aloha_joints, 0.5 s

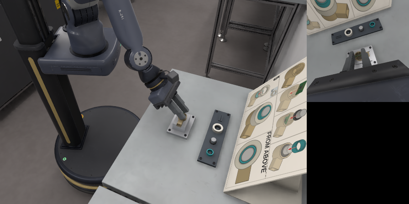R joints 50 43 103 -77 -20 -126, 451 -350 67, 63 -23 -74, -35 -94 0, 21. Torso joints 546. Camera 392 -854 633, -5 69 -72, 100 6 -1
[0.874, 0.751, 1.801, -1.347, -0.351, -2.205, 0.19, 0.546]

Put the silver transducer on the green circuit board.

[0.872, 0.746, 1.784, -1.406, -0.345, -2.139, 0.32, 0.546]
